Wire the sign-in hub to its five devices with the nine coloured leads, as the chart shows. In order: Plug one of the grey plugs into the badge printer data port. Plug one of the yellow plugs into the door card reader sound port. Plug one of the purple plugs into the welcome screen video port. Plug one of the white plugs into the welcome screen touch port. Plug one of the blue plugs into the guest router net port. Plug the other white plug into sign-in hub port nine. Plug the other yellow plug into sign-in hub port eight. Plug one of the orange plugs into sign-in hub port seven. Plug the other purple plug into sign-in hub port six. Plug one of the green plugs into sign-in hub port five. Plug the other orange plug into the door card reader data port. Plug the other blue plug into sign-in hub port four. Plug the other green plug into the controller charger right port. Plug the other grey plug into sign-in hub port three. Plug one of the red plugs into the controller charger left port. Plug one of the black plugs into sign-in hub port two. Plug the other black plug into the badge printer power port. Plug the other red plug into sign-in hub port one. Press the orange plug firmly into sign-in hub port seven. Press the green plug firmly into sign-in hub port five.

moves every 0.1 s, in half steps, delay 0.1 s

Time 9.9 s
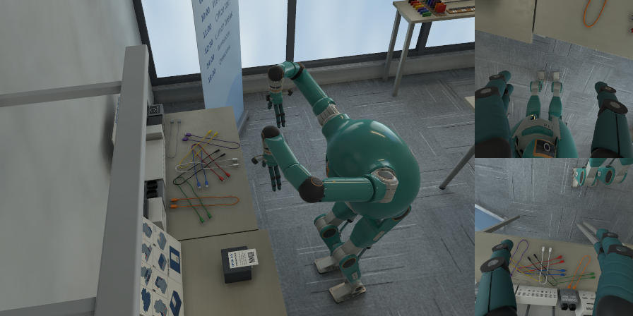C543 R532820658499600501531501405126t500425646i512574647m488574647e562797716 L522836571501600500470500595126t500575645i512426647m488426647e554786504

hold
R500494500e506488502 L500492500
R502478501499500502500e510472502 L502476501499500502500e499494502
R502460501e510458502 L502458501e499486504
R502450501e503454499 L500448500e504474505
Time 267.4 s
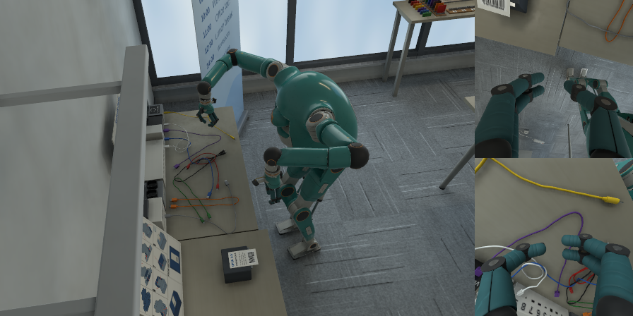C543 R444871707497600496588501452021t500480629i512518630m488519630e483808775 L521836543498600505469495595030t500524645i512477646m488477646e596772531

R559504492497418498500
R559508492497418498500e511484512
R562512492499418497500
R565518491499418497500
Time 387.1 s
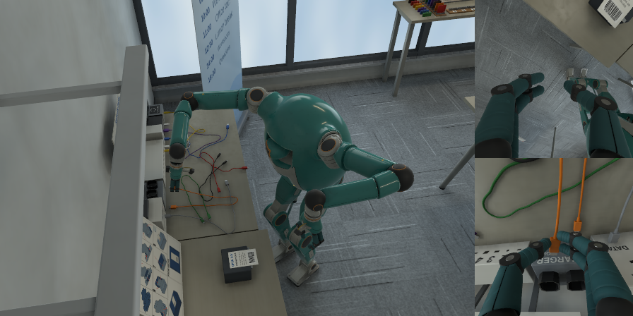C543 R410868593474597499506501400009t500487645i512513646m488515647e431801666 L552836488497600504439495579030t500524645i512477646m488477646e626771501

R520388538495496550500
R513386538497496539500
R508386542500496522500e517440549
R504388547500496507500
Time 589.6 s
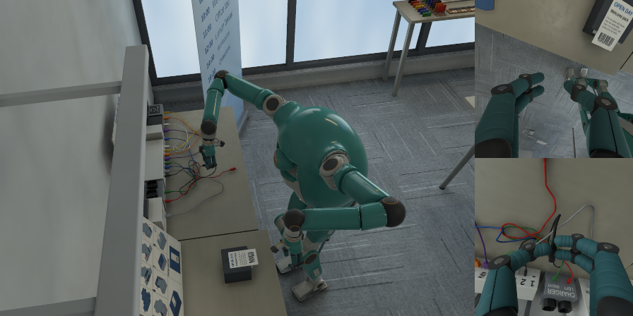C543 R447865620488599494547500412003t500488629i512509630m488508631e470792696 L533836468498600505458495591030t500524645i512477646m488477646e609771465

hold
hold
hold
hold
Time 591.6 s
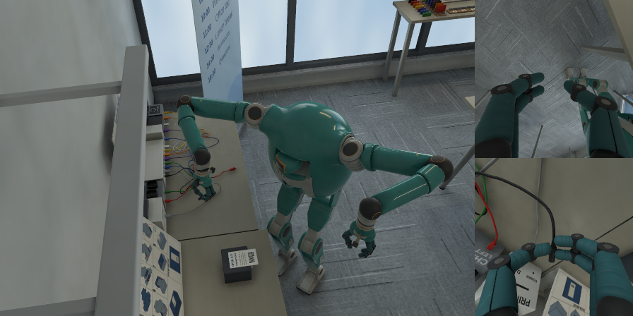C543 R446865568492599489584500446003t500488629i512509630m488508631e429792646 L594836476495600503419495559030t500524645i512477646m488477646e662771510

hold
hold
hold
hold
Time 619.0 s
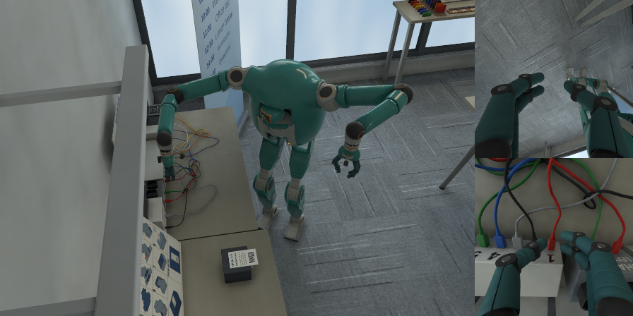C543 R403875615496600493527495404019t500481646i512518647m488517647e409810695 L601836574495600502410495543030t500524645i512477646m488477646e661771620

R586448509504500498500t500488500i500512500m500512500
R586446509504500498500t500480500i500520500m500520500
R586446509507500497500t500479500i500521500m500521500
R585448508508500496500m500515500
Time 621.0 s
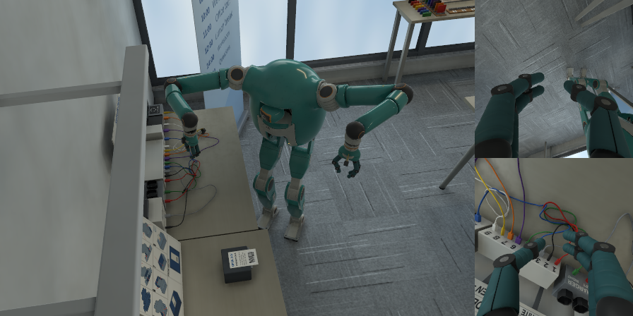C543 R427855635487598515564520425023t500480646i512520647m488520647e408801696 L601836574495600502410495543030t500524645i512477646m488477646e661771620

R461524541516452516500t500504500i500496500m500496500
R463522540513454516500t500507497i500494498m500494498
R463522540510454517500t500515494i500488496m500488496
R461524541509452518500t500502500i500498500m500498500
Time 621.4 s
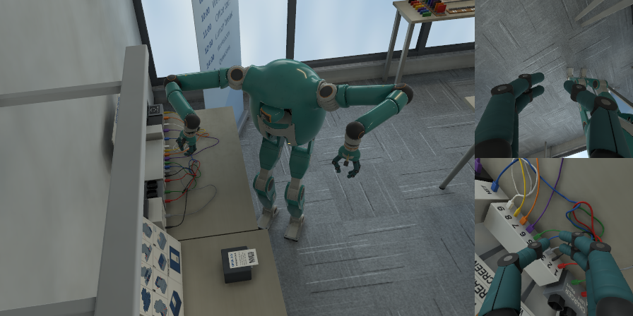C543 R418860644469593518582536455010t500487644i512514646m488514646e407799702 L601836574495600502410495542030t500524645i512477646m488477646e661771620

R459526545508452520500t500505499i500495499m500495499
R458526546505454521500t500491504i500505503m500505503
R458526546504456519500i500504502m500504502
R456526545502458518500
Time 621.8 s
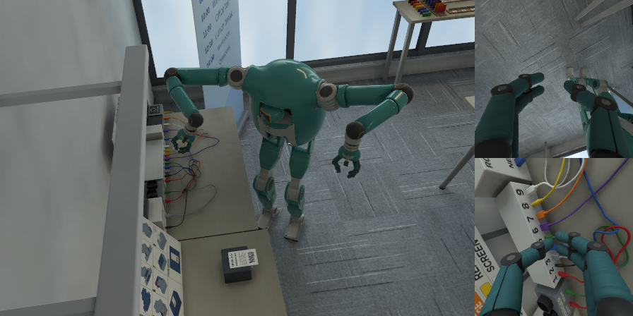C543 R409866653450586507585551487005t500489644i512512646m488512646e407796713 L601836574495600502410495543030t500524645i512477646m488477646e661771620

R456528545501464516500
R460530543499470512500m500501500
R471532531499480509500
R483528517499490504500
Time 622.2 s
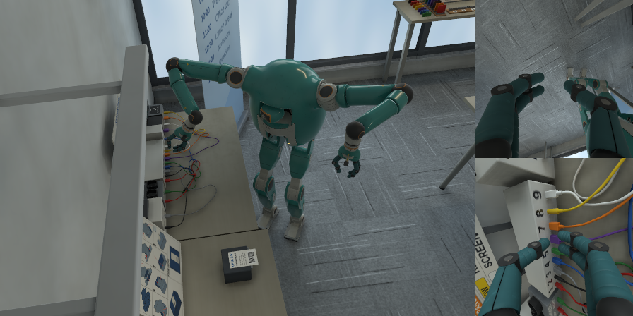C543 R399872663440580494579560509013t500485645i512514647m488514647e409789725 L601836574495600502410495543030t500524645i512477646m488477646e661771620

R493516507
R498504503
R499500502
hold
hold
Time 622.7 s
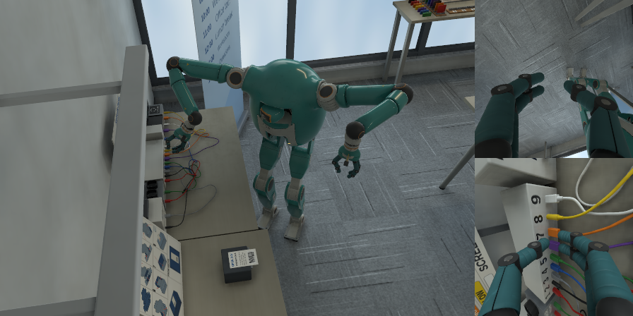C543 R398875664439579492578561511013t500485645i512514647m488515647e409788727 L601836574495600502410495542030t500524645i512477646m488477646e661771620

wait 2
R497510501
R493520500
R493524500
R493522500
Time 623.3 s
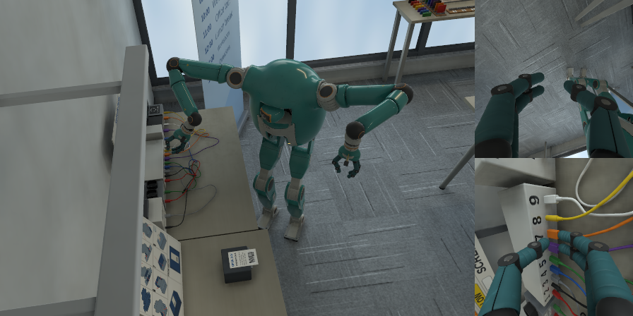C543 R397878664439579492578561510013t500485645i512514647m488515647e409790727 L601836574495600502410495543030t500524645i512477646m488477646e661771620

R488518499
R484512499
R480506498
R479500495
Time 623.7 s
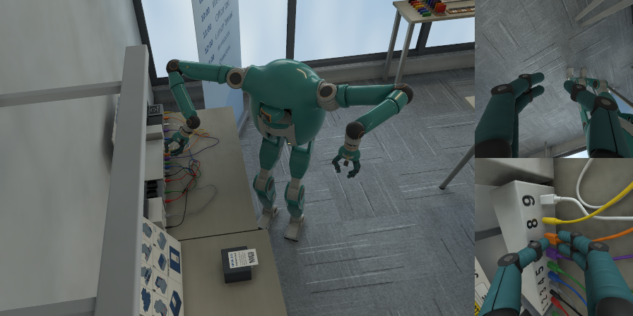C543 R394881664439579492578561510013t500485645i512514647m488515647e409792726 L601836574495600502410495543030t500524645i512477646m488477646e661771620

R479494495
R477492494
R479492495m500496499
Rt500496501i500495498m500493498
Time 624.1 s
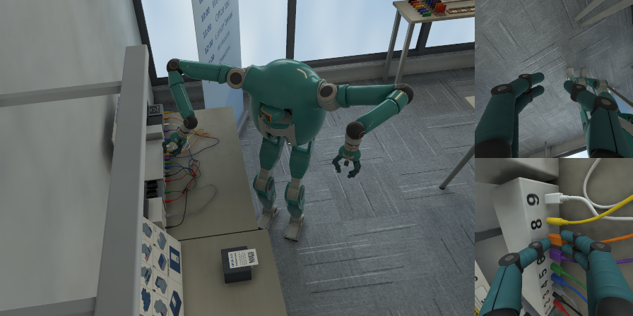C543 R392881663440580492579560511014t500488644i512518648m488519648e409791726 L601836574495600502410495543030t500524645i512477646m488477646e661771620

Rt500494502i500493498m500492498
Rt500493502i500492498m500491498
Rt500492503i500492498m500490498
Rt500492503i500491498m500489498
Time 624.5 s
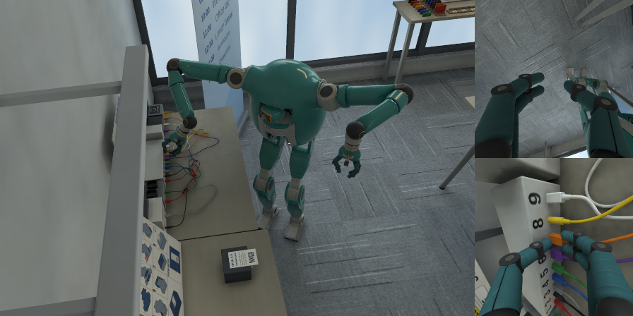C543 R392881663441580492579560511014t500488644i512519647m488519648e409791727 L601836574495600502410495543030t500524645i512477646m488477646e661771620

Rt500491503i500491498m500489497
Rt500491503i500491498m500489497
R484498499t500490503i500491497m500489496
R496500499i500491497m500488496
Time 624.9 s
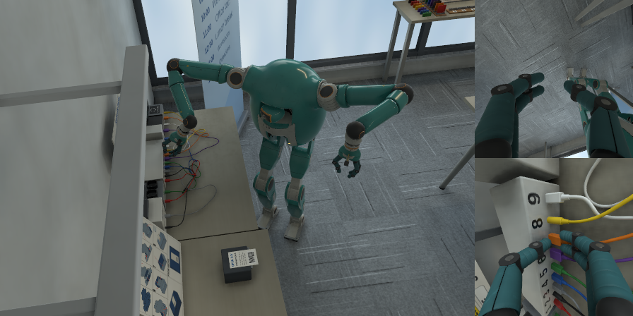C543 R392881663441580492579560511013t500487644i512517647m488517647e409791727 L601836574495600502410495542030t500524645i512477646m488477646e661771620

R509500501t500490503i500491497
R520500502m500490497
R529496503
R527484504t500501500i500501500m500500501
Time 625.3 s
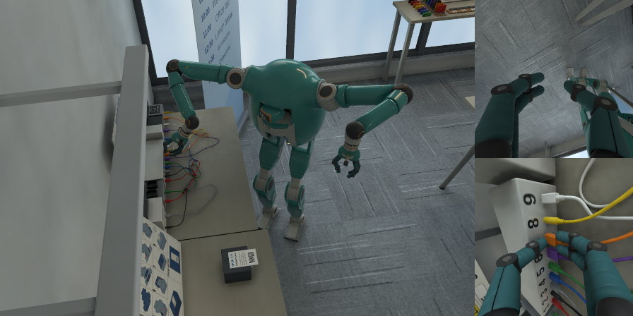C543 R394881664439579492578561511013t500479647i512509645m488509645e408792726 L601836574495600502410495543030t500524645i512477646m488477646e661771620

R513472502t500506498i500505502m500506502
R504468501i500506502m500508502
R504464498
R513458482t500502500
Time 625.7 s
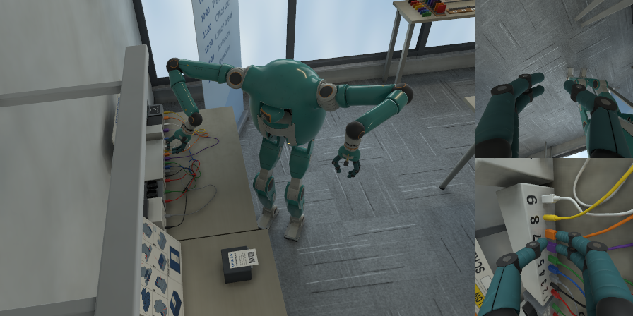C543 R398876664439579492578561510012t500482646i512512646m488511646e409789727 L601836574495600502410495542030t500524645i512477646m488477646e661771620

R520460465t500501500
R508486440t500501500
R491514425e488554440
R491532443e491548450
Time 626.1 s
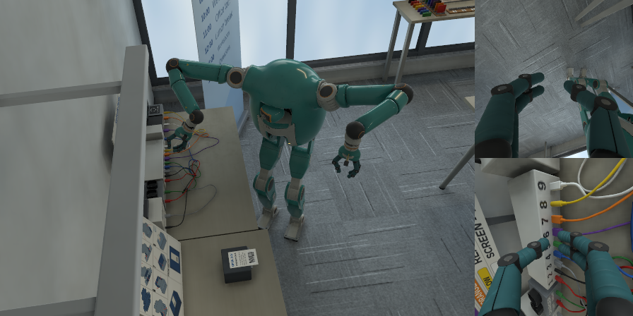C543 R401870657439579492578561510013t500484646i512514646m488514646e408791723 L601836574495600502410495543030t500524645i512477646m488477646e661771620

R499536470
R502522490
R501508498
hold
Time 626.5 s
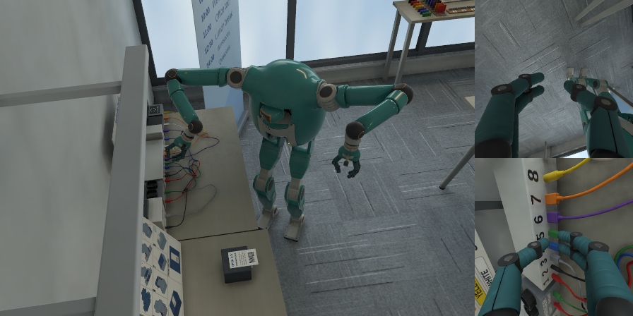C543 R400876648439579492578561511013t500484646i512514646m488514646e407799715 L601836574495600502410495543030t500524645i512477646m488477646e661771620

hold
hold
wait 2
R496508499
R492518497
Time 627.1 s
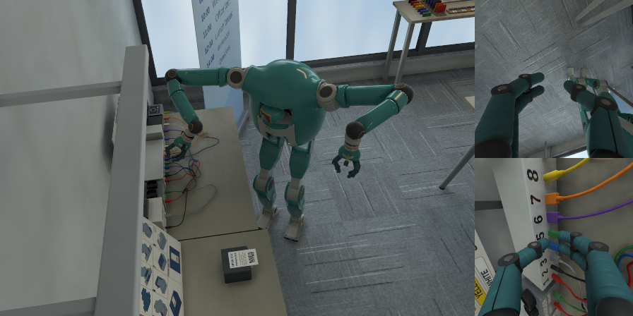C543 R400876648439579492578561510013t500484646i512514646m488514646e407799715 L601836574495600502410495542030t500524645i512477646m488477646e661771620

R492522497
R492520497500498500500
R488516496
R483512496500498500500
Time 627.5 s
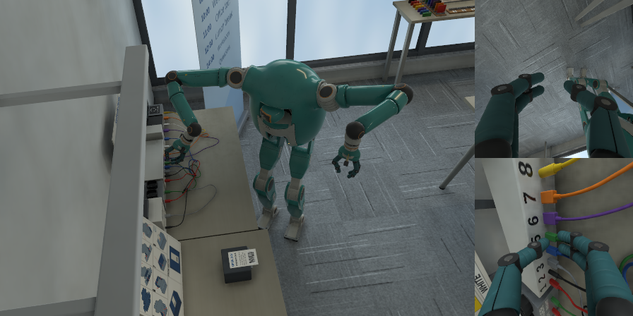C543 R398880647439579492578561511013t500484646i512514646m488514646e407801715 L601836574495600502410495543030t500524645i512477646m488477646e661771620

R481506496
R480502498
R477496498499498502500
R477492498
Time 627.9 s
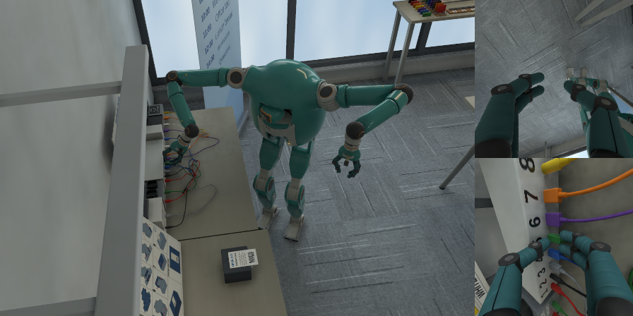C543 R395882647440579491578561512012t500487645i512518647m488515646e407802715 L601836574495600502410495543030t500524645i512477646m488477646e661771620

R478494500t500496501i500494499
R481496499t500494502i500492498
Rt500492503i500489498
Rt500491503i500488497
Rt500489504i500486497m500499501
Rt500488504i500485497
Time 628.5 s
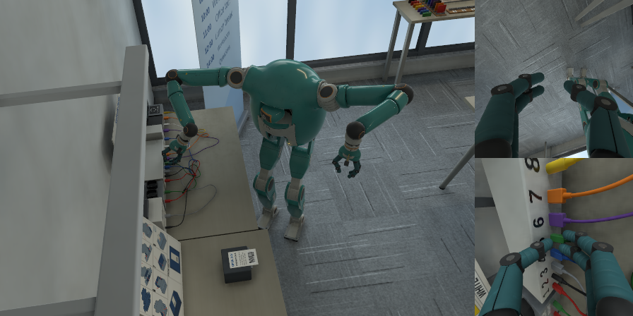C543 R394881647440580491579560513011t500490644i512522648m488515647e407800716 L601836574495600502410495542030t500524645i512477646m488477646e661771620

Rt500487504i500484496
Rt500487504i500483495
R484498499t500486504i500482495
R497500501t500485504i500482494
R510498502i500481494m500501500
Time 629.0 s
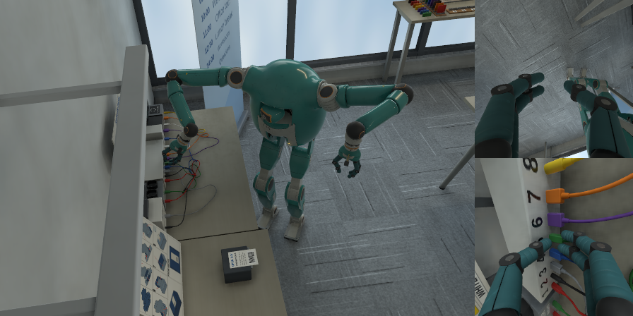C543 R395881647440580491579560513012t500487645i512518648m488513647e407801716 L601836574495600502410495543030t500524645i512477646m488477646e661771620

R513486502t500488503i500484494m500501499
R513474502
R510464502t500496501i500495497m500501500
R510466502t500501500i500508503
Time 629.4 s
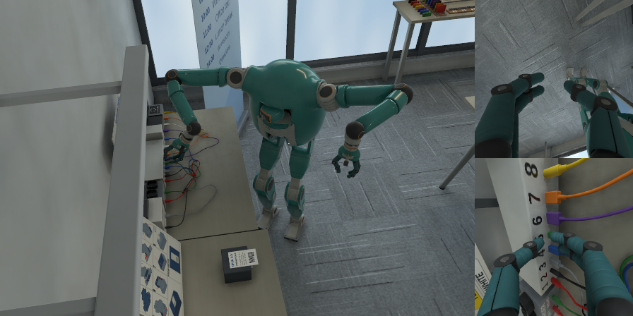C543 R398878648439579490578562512016t500475648i512502642m488514646e407800716 L601836574495600502410495543030t500524645i512477646m488477646e661771620

R506478502t500508498i500512504
Rt500509498i500511504
Rt500507498
Rt500504499i500503501
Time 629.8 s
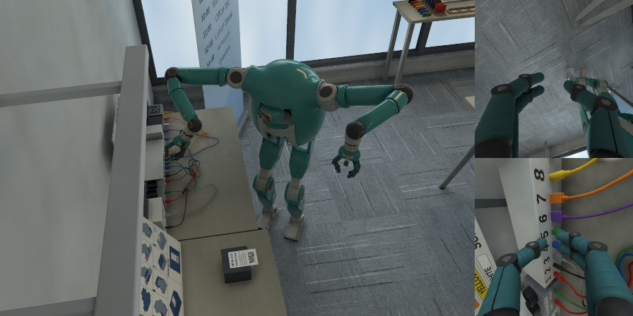C543 R399874648439579491578562512015t500482646i512512646m488515647e407798717 L601836574495600502410495543030t500524645i512477646m488477646e661771620

hold
hold
R523474499499500497500
R550450498502500494500
R576446492503500485500
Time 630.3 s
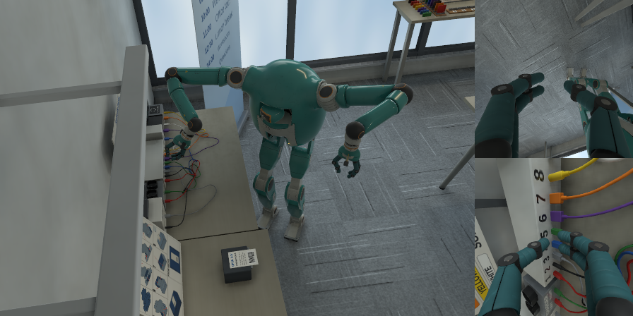C543 R401872648440579490578561512013t500484646i512514646m488515647e407797717 L601836574495600502410495543030t500524645i512477646m488477646e661771620

R593456485504502476500t500496500i500504500m500504500
R604464480504502469500t500488500i500513500m500512500
R605470478505500465500t500480500i500520500m500520500e501502452
R608470478507500461500t500481500i500520500m500519500
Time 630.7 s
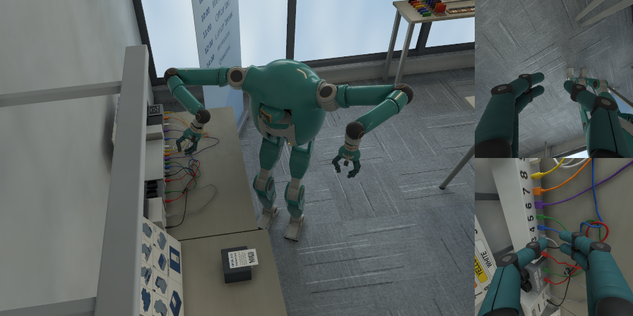C543 R420862645453588492587548513022t500480646i512518647m488519647e407796711 L601836574495600502410495542030t500524645i512477646m488477646e661771620

R606470476509500460500
R606472476507500461500
R606472476506502463500
R596474477504502469500
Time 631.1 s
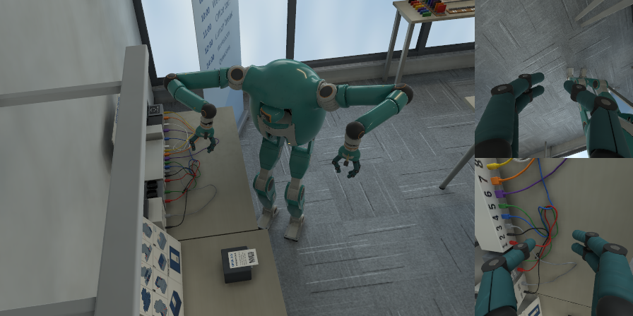C543 R445855640480598497597520515058t500462646i512537647m488537647e407798699 L601836574495600502410495543030t500524645i512477646m488477646e661771620

R585478479504500476500m500501500
R565484487503500485500
R543488491501500491500
R521494495
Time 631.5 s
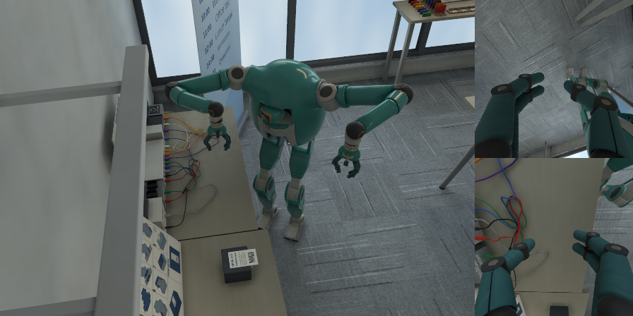C543 R464850636498600500599502515060t500461646i512538647m488538647e410801687 L601836574495600502410495542030t500524645i512477646m488477646e661771620

R506498499499500497500
R500500500
hold
hold
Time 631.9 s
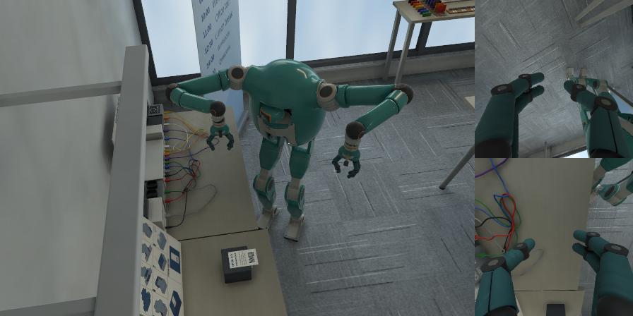C543 R466849636500600500599500515060t500461646i512538647m488538647e410802685 L601836574495600502410495543030t500524645i512477646m488477646e661771620

hold
hold
hold
hold
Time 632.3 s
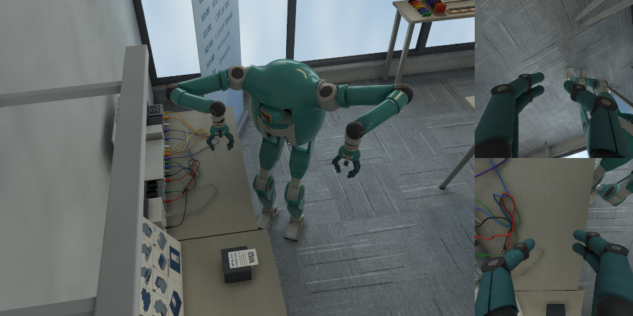C543 R466849636500600500599500515060t500461646i512538647m488538647e410802685 L601836574495600502410495543030t500524645i512477646m488477646e661771620

hold
hold
hold
hold
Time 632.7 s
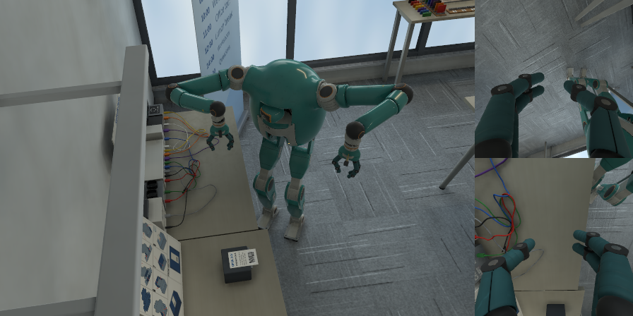C543 R466849636500600500599500515060t500461646i512538647m488538647e410802685 L601836574495600502410495542030t500524645i512477646m488477646e661771620

done
